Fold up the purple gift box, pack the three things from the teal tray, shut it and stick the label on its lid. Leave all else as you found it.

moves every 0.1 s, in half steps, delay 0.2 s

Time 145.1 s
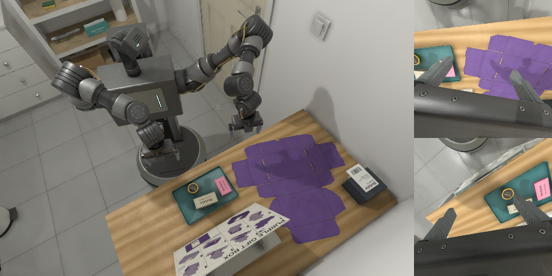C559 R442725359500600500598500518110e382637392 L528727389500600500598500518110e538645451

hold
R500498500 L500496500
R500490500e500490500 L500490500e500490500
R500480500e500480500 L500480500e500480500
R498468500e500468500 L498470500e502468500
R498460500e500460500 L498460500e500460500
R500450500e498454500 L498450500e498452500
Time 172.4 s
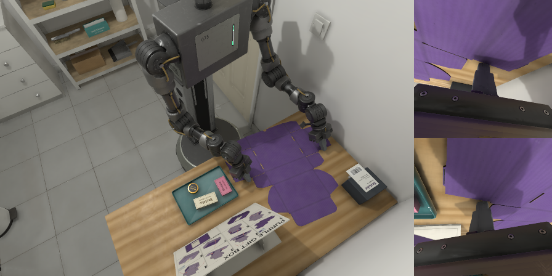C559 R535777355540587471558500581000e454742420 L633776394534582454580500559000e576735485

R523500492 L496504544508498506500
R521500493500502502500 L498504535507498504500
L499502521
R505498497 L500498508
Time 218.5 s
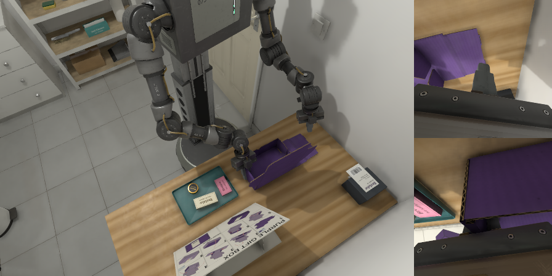C559 R532774357518587454587508549013e450698386 L612756409522595477597480512000e570704493

R499518502 L529554493474462510500
L523562492474464512500
L513568495478478511500
L507566496484492510500
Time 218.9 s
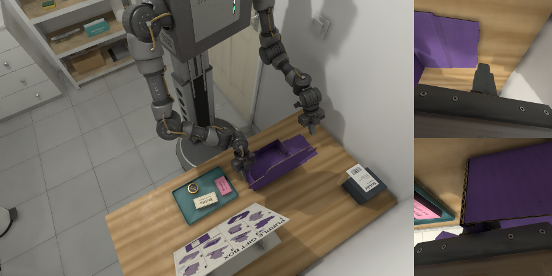C559 R532775356519587454587507549013e450698386 L617762408525591468591489540000e569704494

L504546499
hold
L500504498
hold
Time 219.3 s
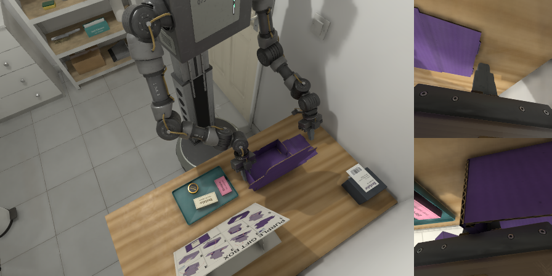C559 R532775356519587455587507549013e450698386 L619774407523589461587500550000e567704492

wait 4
L500500500
hold
hold
hold
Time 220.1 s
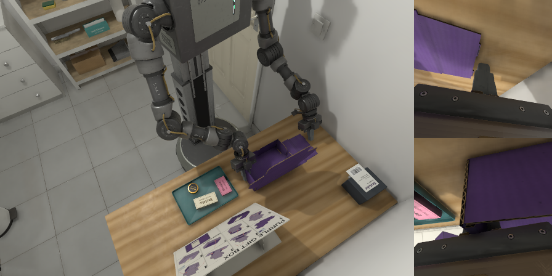C559 R532775356519587455587507549013e450698386 L619774407523589460587500549000e567704492

L510502483500502500500
L519504469500506500500
L517510469
L505518485
L487514491
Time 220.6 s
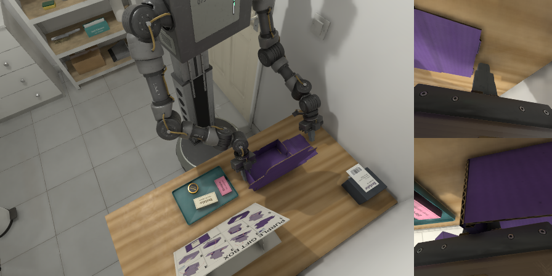C559 R532775356518587455587507549013e450698386 L620774405522589460588500548000e569703489

L481506490
L483502490
L493500496
L493490496
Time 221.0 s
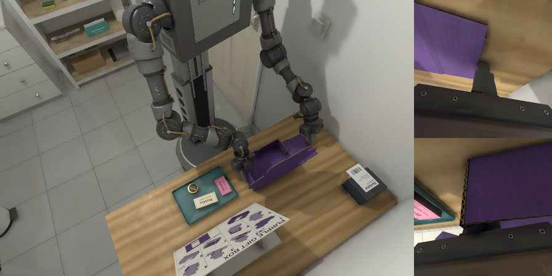C559 R532775356518587455587507549013e450698386 L619776402522589460588500547000e569702487

L490476494
L486462491
L481454488499502502500
L473450484496502509500
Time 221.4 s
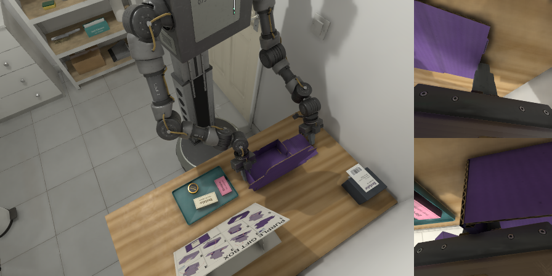C559 R532775356518587455587507549013e450698386 L619774402523589460588499548000e569703487

L467454481492500516500
L462462480487500524500
L464474480486502528500
L472506484485502530500
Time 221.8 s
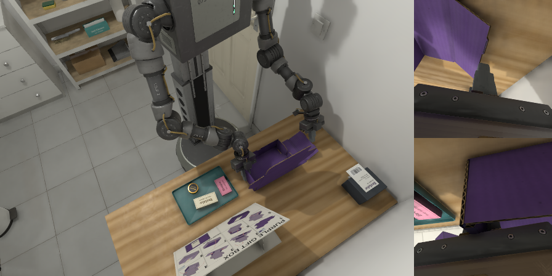C559 R532775356518587455587507549013e450698386 L616765400519589458588504548000e565704488

L476540487483500533500
L474570486483500531500
L469574481483500525500
L465558484489500515500
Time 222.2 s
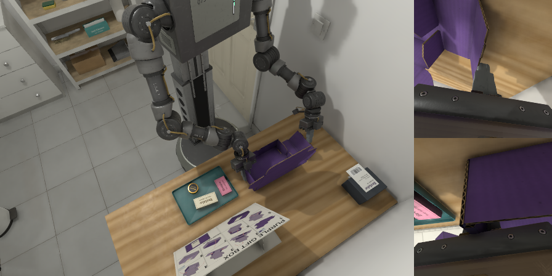C559 R532775356518587455587507549013e450698386 L611765397503586450586524546000e561703482

L472534484
L485494489
L487474491
L483460490501500498500
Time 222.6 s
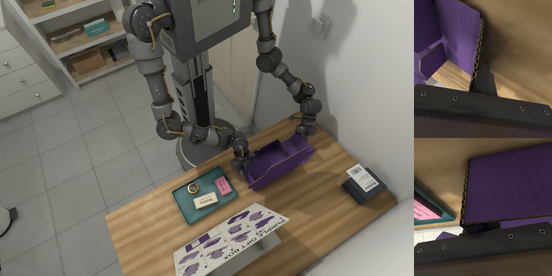C559 R532775356518587455587507549013e450698386 L605775395493582443582537544000e563702478

L478452487502500493512
L476450485507500486500
L476450485512500481532
L473454482514500474500
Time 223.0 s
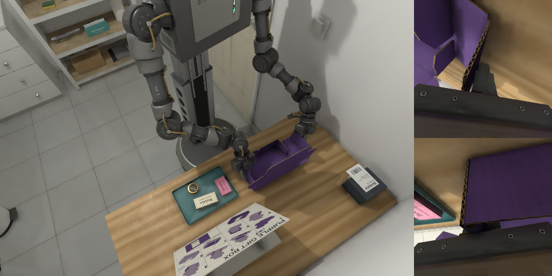C559 R532775356518587455587507549013e450698386 L603768393495583444583535544000e559703479

L470460478516500472532
L467466473515500470500
L464472470516500472515
L460482469511500479500
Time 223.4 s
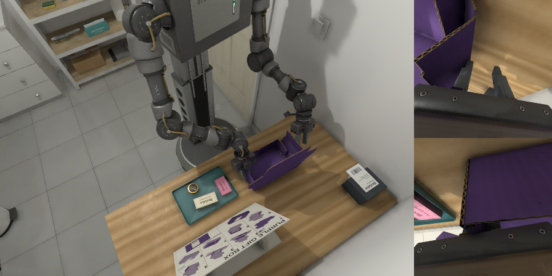C559 R532775356518587455587507549013e450698387 L599759391508587451587518547045e554704483

L453494466507500486500
L448508463504500493500
R500514502496498501500 L441518461
L448532471498502499500
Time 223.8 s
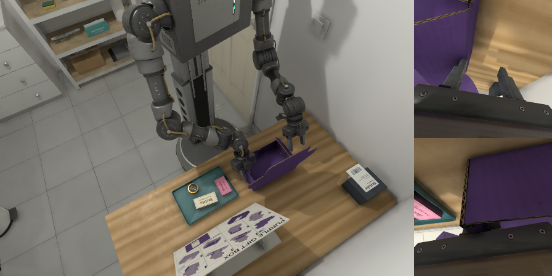C559 R532775356518587455587507549013e450698386 L591755386521588458588501548059e560704484

L461544485493500498485
L484558500495500495500
L499564504501500494468
L513560509504500493500
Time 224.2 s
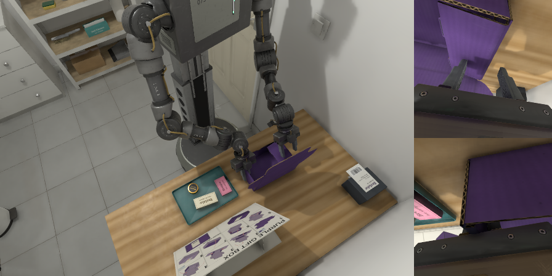C559 R532775356518587455587508549013e450698387 L582759380524587457588499547058e559703480

L516548508506500492490
L514534507506500492491
L514528509506500492490
L517526510505500495490
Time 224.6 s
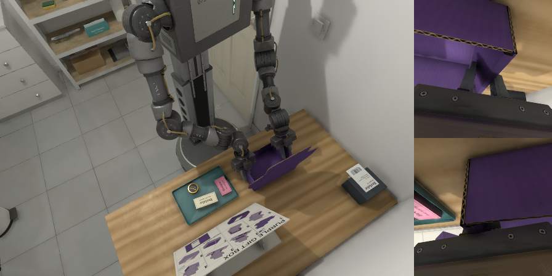C559 R532775356518587455587507549013e450698387 L582768381528586457588495547026e559703479

L517526510505498497490
hold
hold
L517520510
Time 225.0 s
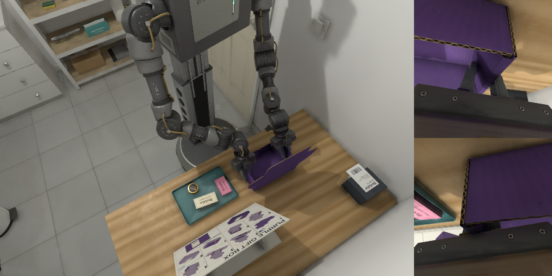C559 R532775356518587455587507549013e451698387 L582768381528585456589495546025e559703479

L517514510
L517512510
L517514510
L516518508
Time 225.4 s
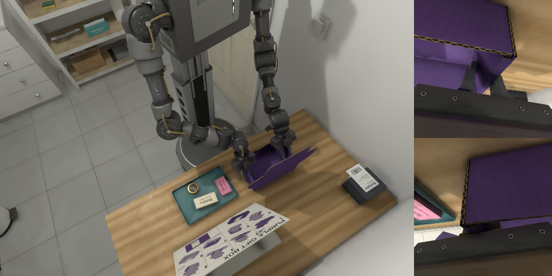C559 R532775356518587455587507549013e451698387 L583768381527586456589495546024e559703480

L514524507
L514526507
hold
hold
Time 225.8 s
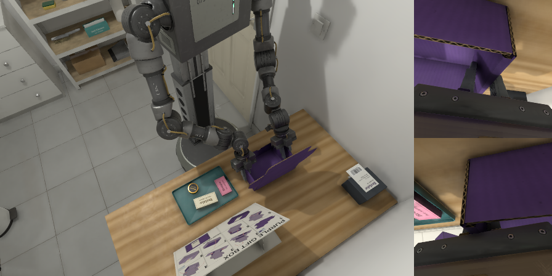C559 R532775357518587455587507549013e451698387 L583768381527586456589495546024e559703480

L516520508
L516514508
L516512508
L514514507
L514518507
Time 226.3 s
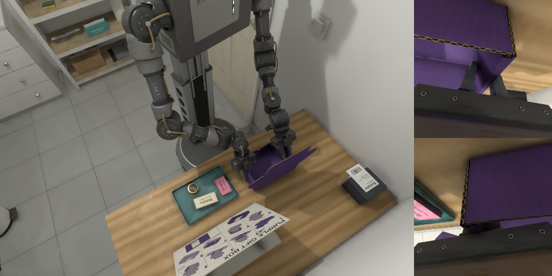C559 R532775357518587455587507549013e451698387 L583768381527586456589495546024e559703480

L514524507
L514526507
hold
hold
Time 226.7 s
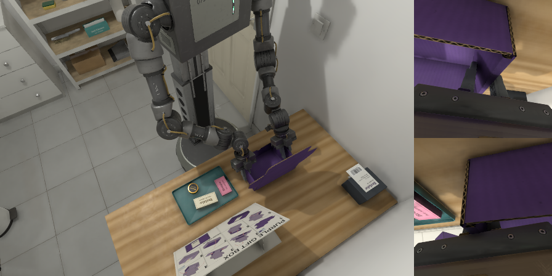C559 R532775357518587455587507549013e451698387 L583768381527586456588495546024e559703480

L507516504505498497510
L500508500504498499500
L500510498
L499502494502498500491
L504502501503498497500
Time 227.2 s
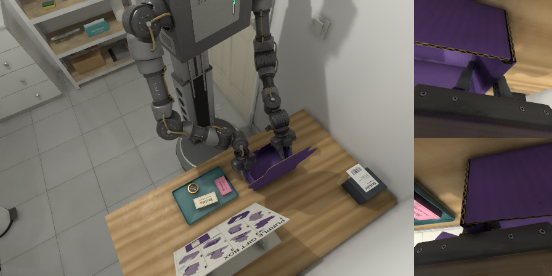C559 R532775357518587455587507549013e450698387 L582770382527586457588495547034e559703480

L509500504503500495483
L513498503
L514498505503500495490
L514500505504498493490
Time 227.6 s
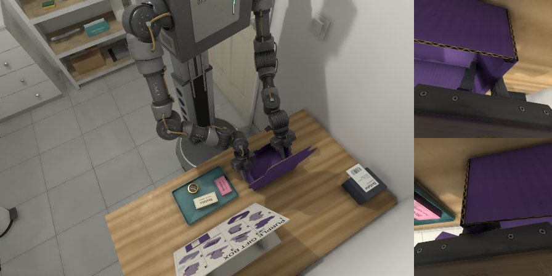C559 R532775357519587455587507549013e450698387 L583769382528586458588494547025e559703479

L514498505504498493490
hold
hold
hold
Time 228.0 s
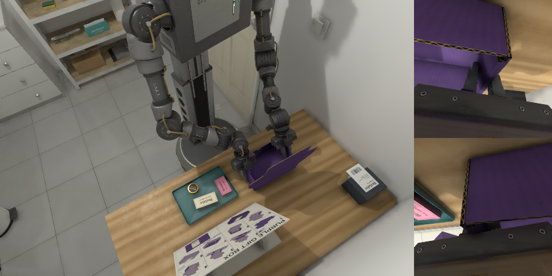C559 R532775357519587455587507550013e450698387 L584769382528586458589493546017e559703480

L506500501503498497492
hold
L501500498
hold
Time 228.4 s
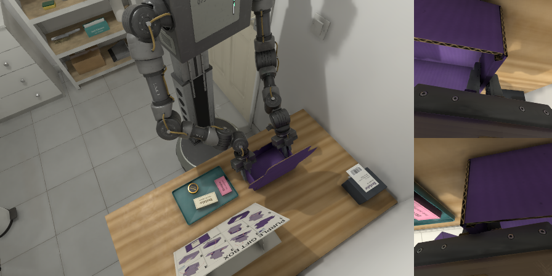C559 R532775357519587455586507550013e450698387 L584768383529586458588493546011e560703480

L501498498503498497496
L502500500501498498504
L504500499
hold
